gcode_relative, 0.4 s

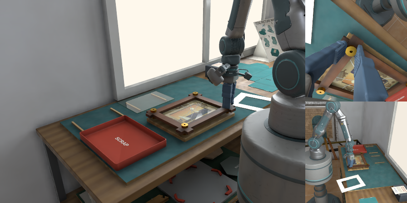R 373 -38 71, -3 5 -100, -51 86 6, 23. Base. Camera -416 672 557, 83 -39 -40, -45 -89 -6

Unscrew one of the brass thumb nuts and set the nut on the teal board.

G91 G1 X-5.5 Y-8.7 Z0.1 A-0.1 B-0.4 C50.8 S16.9
